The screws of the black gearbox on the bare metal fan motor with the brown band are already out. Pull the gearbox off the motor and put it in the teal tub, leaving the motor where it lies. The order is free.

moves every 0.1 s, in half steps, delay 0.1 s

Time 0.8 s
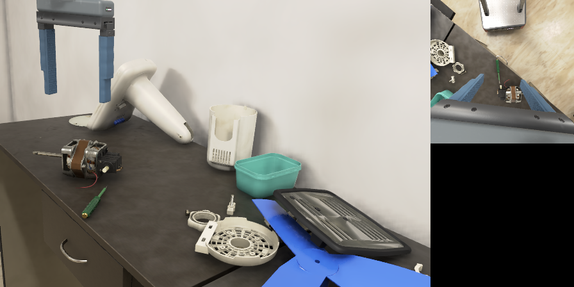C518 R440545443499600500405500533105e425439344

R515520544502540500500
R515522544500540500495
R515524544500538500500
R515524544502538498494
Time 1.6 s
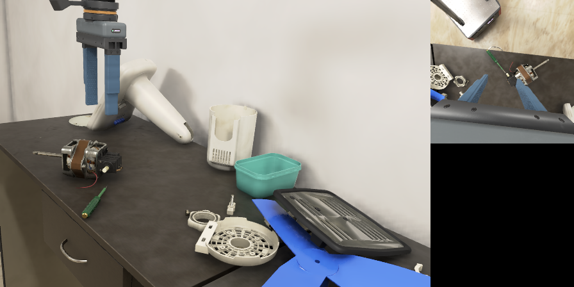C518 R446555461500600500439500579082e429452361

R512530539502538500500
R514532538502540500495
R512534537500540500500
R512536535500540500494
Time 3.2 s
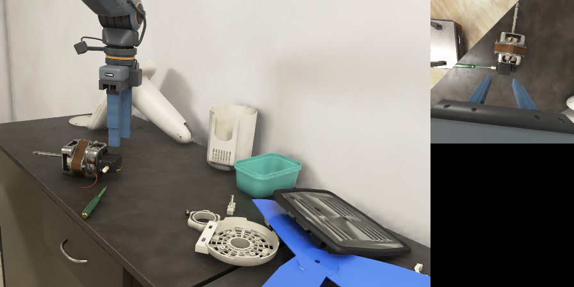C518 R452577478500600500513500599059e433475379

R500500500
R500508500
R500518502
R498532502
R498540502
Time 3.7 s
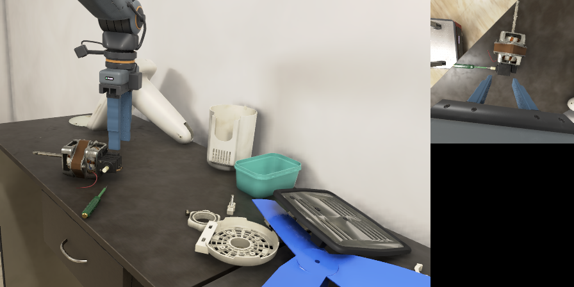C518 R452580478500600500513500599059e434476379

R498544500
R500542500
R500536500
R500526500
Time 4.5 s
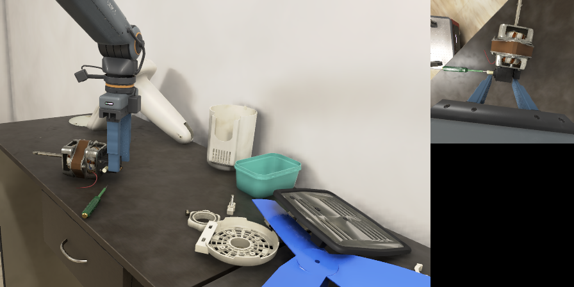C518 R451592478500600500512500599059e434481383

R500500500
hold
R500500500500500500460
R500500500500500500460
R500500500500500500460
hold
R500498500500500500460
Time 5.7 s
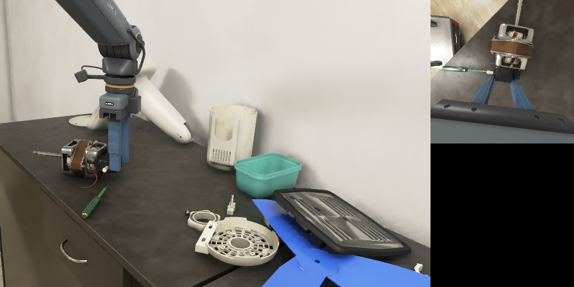C518 R452592478500600500512500599047e434481383

R514500498
R520500497
R522498497
R524498498
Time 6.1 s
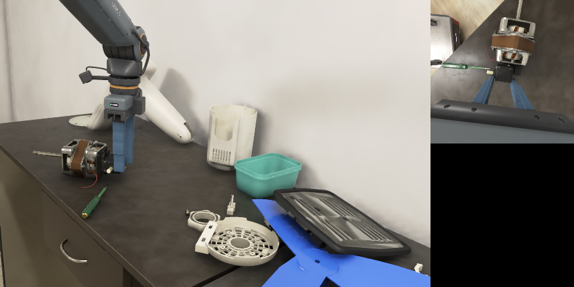C518 R455592478500600500512500599047e436482382

R522498498
R518500497
R512500498
R508500499
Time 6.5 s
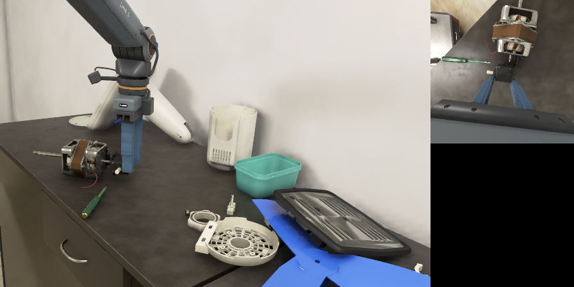C518 R459592477500600500512500599047e438482382

hold
hold
hold
R500486500
R502472500
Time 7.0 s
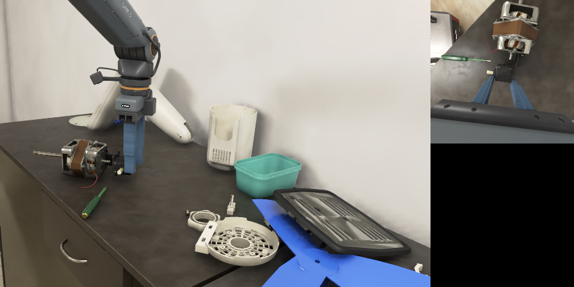C518 R460592477500600500512500599047e438482382

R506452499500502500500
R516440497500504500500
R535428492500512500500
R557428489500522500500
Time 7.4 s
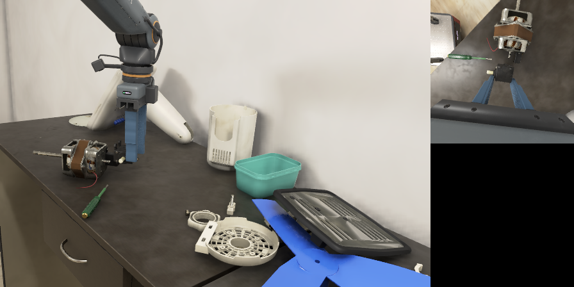C518 R462583477500600500514500599047e438478380

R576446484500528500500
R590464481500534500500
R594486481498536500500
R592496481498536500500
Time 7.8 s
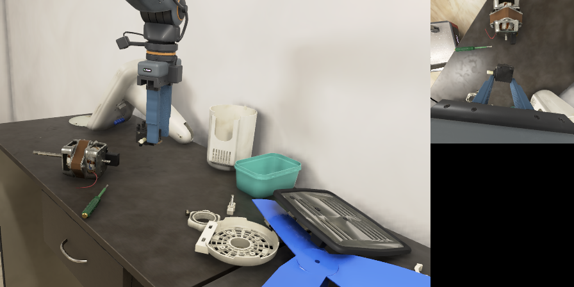C518 R477572474500600500532500595047e445475376

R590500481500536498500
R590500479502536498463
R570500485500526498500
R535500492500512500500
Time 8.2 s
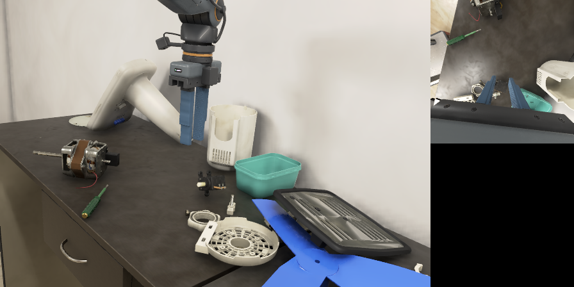C518 R496571470500600500556500583037e454480375

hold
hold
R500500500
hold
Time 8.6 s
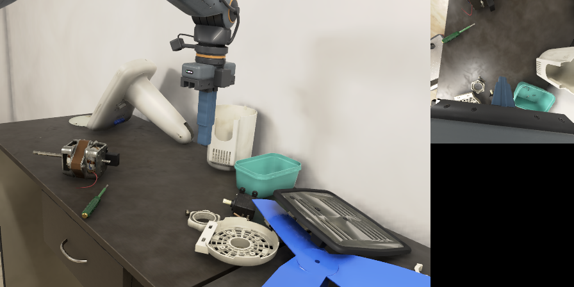C518 R500571469500600500560500580000e457481375

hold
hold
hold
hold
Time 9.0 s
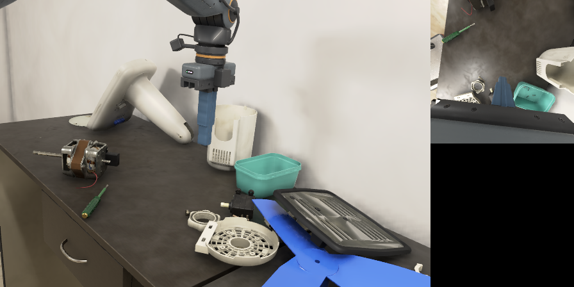C518 R500571469500600500560500580000e457481375

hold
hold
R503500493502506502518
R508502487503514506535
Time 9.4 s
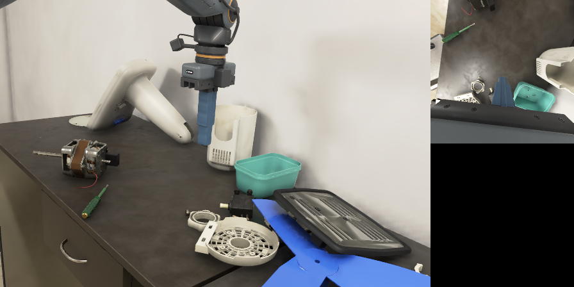C518 R500571469500600500561500580000e457481375

R513502478505522507500
R516504473508528509540
R517502467511532508525
R519506467511534508523
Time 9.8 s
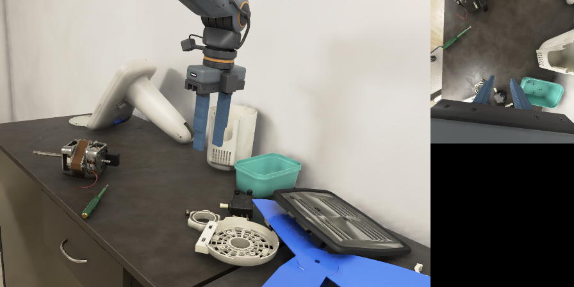C518 R503572464494600505573501568052e459476371

R519504465511534508500
R521504466513534508500
R521502466513536508500
R523504466513536508500
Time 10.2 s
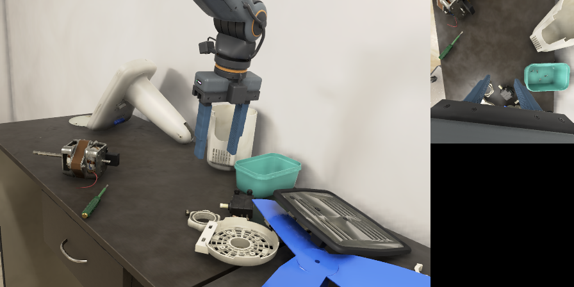C518 R507573457491598516588500547069e461467363

R523504468513534506500
R523504468515534504500
R523506468514534502500
R525508468514536502500
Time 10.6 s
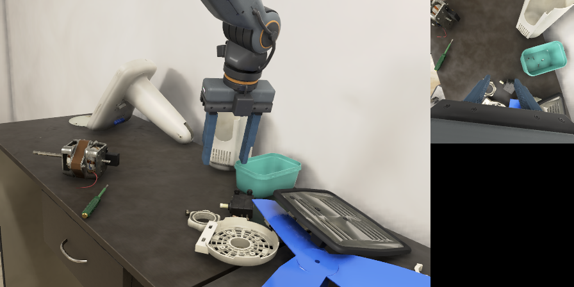C518 R512574450493596528597500523069e462459355

R524514472514536502500
R524518476514534502500
R522522484512530500500
R517522491510526498500
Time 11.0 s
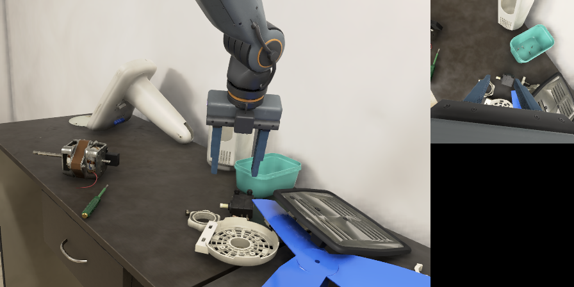C518 R518577445500592539600500498069e462454348

R510520500508518499500
R505514503506512499500
R503508504
hold
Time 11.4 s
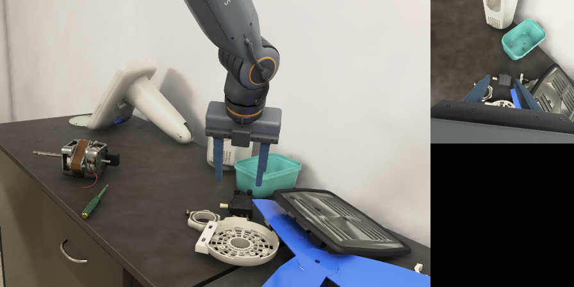C518 R520581444506590543599500486069e463454347

hold
hold
R505508505
R510518511
R515534516
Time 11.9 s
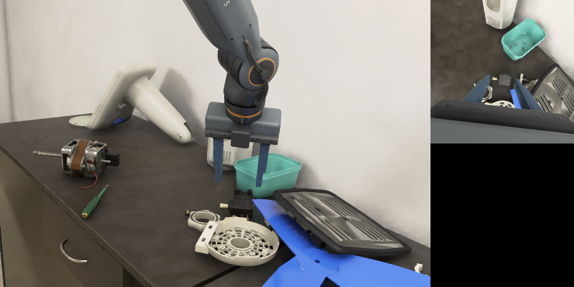C518 R520581445506590544599500486069e463454348

R517540519500498500500
R514548524
R508546523
R503540520
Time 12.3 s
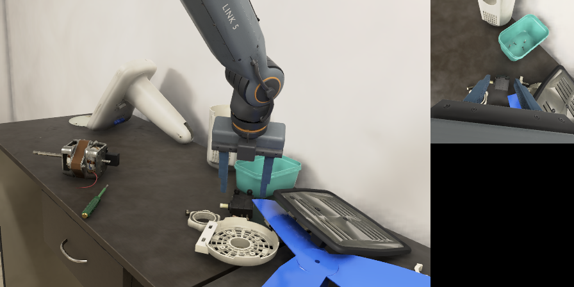C518 R523590449505590543599500487069e467461353

R502530514
R500520510
R501510508
R501504504
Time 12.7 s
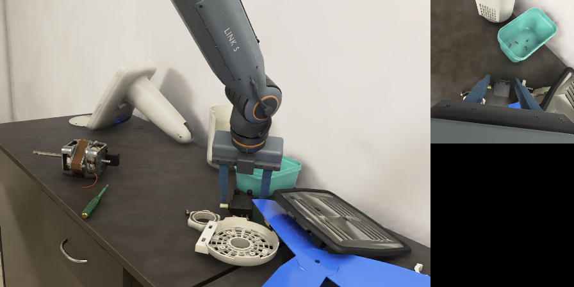C518 R524596452505590543599500487069e469466357

R500502500
R500500498500500500460
R500500500500500500460
R500500500500500500460
hold
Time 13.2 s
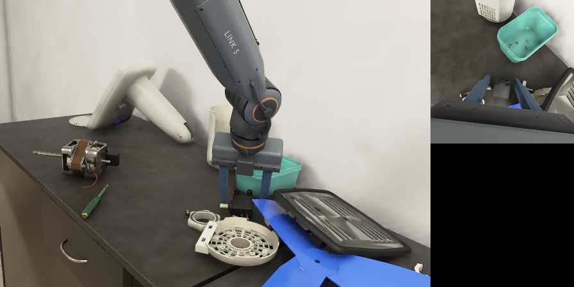C518 R524597453505590543599500487069e469467357

hold
R500500500500500500460
R500500500500500500490
R500500500500500500490
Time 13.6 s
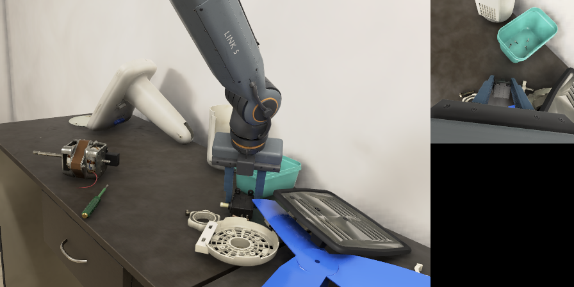C518 R524597453505590543599500487047e469467357

R500500500500500500490
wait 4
R500488500
R500472502
R503452504
R504438510500494498500
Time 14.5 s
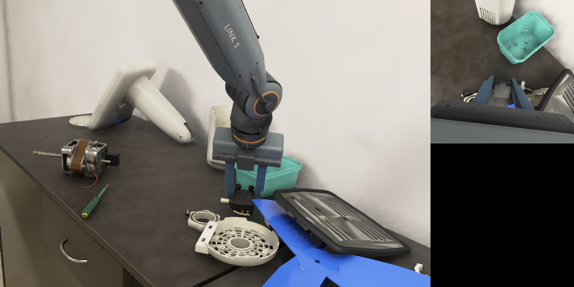C518 R524593453506590543599500487047e469466356

R508428523499482496500
R512430535499472496500
R517442546501466494500
R521458553501464494500
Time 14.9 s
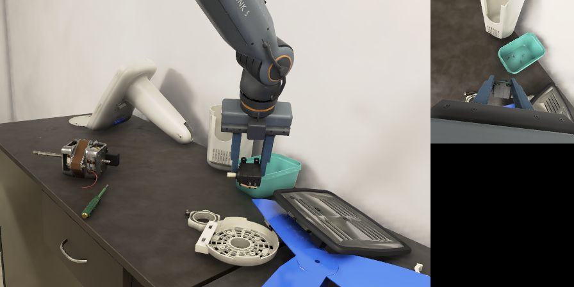C518 R526579458502590543600497501047e467463355

R524478561501464494500
R527488565503464493500
R524496563503470493500
R523500555503476495500
